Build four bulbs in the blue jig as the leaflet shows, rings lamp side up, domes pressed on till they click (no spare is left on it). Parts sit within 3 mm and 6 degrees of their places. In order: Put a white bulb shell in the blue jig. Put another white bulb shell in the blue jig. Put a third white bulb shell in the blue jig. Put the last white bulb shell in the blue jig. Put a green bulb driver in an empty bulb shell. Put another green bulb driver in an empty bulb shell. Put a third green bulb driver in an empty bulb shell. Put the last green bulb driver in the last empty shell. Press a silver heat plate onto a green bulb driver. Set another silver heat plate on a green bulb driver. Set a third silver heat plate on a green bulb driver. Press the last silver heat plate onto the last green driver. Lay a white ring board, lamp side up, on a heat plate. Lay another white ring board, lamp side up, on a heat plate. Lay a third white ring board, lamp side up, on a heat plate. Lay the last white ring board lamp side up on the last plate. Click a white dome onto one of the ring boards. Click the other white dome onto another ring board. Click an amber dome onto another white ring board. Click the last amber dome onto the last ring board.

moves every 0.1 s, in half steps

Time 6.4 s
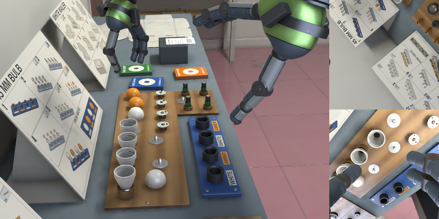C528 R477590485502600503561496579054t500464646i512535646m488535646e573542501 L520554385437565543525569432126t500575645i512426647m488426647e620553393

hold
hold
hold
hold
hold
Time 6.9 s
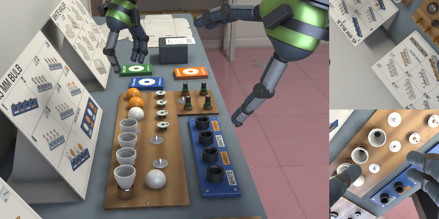C528 R477589484502600503561496579054t500464646i512535646m488535646e573542501 L521554384437565543525569432126t500575645i512426647m488426647e620553393

hold
hold
hold
hold
R502506499e497506499 L503506501e497508499
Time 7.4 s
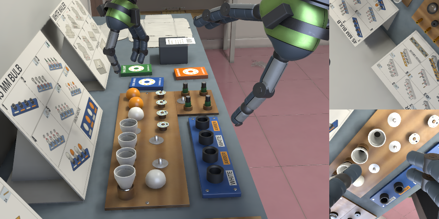C528 R477589484502600503561496579054t500464646i512535646m488535646e573542501 L521554384437565543525569432126t500575645i512426647m488426647e620553393

R501520502e497520499 L503520501e497520499
R501536502e497536499 L501536502e497538499
R503552501e498546501 L501552502e500548500
R503560501e498552501 L502560499e503552501
R503560501e500552500 L502562499e504552500
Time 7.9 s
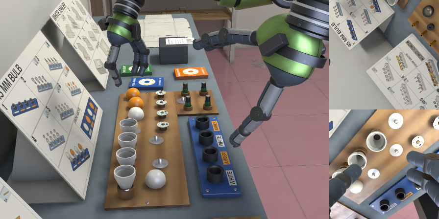C528 R477599485502600503561496579054t500464646i512535646m488535646e573549501 L520564384437565543525569432126t500575645i512426647m488426647e621561393

R503554501e498550501 L504556498e500552500
R502550499e497550499 L503550501e497552499
R502550499e497550499 L503550501e497552499
R502550499e497550499 L503550501e497552499
R503550501e497550499 L503550501e497552499
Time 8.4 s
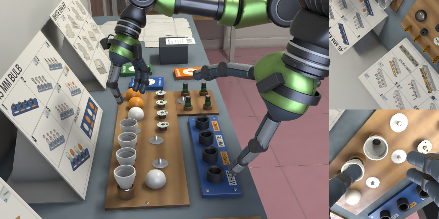C528 R477611484502600503561496579054t500464646i512535646m488535646e573560501 L521576384437565543525569432126t500575645i512426647m488426647e621572393

R503548501e497550499 L503548501e497552499
R503546501e497550499 L503546501e495552498
R501538502e496550500 L503538501e489552496
R501524502e496538500 L503524501e489540496
hold
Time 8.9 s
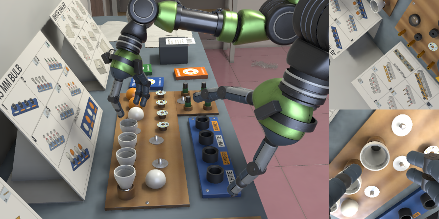C528 R477620485502600503561496579054t500464646i512535646m488535646e573571501 L521584384437565543525569432126t500575645i512426647m488426647e621583393

R502502499 L500502500
hold
hold
hold
R495512489 L503500501
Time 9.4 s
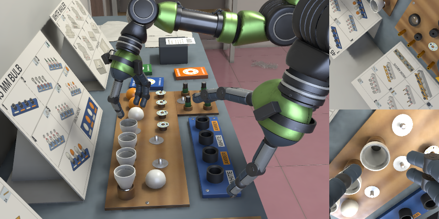C528 R477620484502600503561496579054t500464646i512535646m488535646e573572501 L521585384437565543525569432126t500575645i512426647m488426647e620584393

R488526481
R490540480
R495546489
R499540498t500504499i500497500m500497500
R503530501
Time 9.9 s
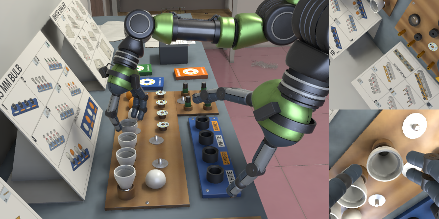C528 R475628482502600503561496579051t500465645i512534646m488534646e571571500 L521585384437565543525569432126t500575645i512426647m488426647e620584393

R503516501t500505500i500495500m500495500
R503508501t500504500i500495500m500495500
Rt500504500i500495500m500495500
Rt500505500i500495500m500495500
Ri500495500m500495500
R503496501t500500501i500499500m500500501
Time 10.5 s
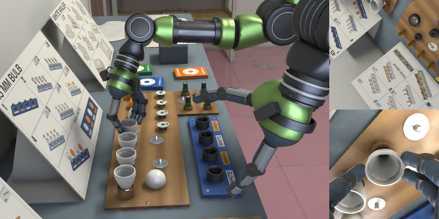C528 R475630482502600503561496579040t500471646i512528647m488527647e571571500 L521585384437565543525569432126t500575645i512426647m488426647e620584393

R503478501t500504499i500497499m500497499
R504456500t500509497i500494498m500494498
R518428500t500512496i500492498m500492497
R539414498500498500500m500493498
R573426499i500491498m500491498
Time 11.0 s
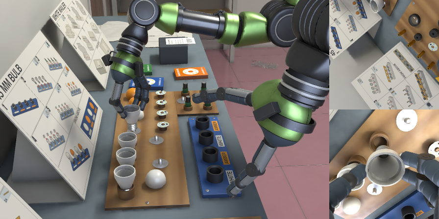C528 R479618481502600503560497580038t500472645i512527646m488527646e573572500 L520585384437565543525569432126t500575645i512426647m488426647e620584393

R602448498t500510498
R623472499501498497500
R629486498
R631498497499496498500
R631508497
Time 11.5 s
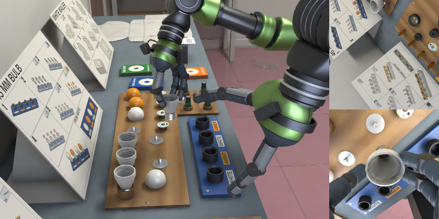C528 R505613481502600503559496581038t500472645i512527646m488527646e594581501 L521585384437565543525569432126t500575645i512426647m488426647e620584393

R624518498
R614524499501498497500
R587530499
R558532500500498500500
R531524500500498500500
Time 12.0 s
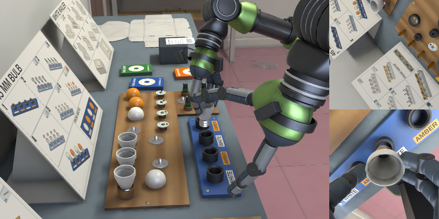C528 R525619481502600503558496581038t500472645i512527646m488527646e616584503 L521585384437565543525569432126t500575645i512426647m488426647e620584393

R513512500
hold
hold
hold
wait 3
R500500500
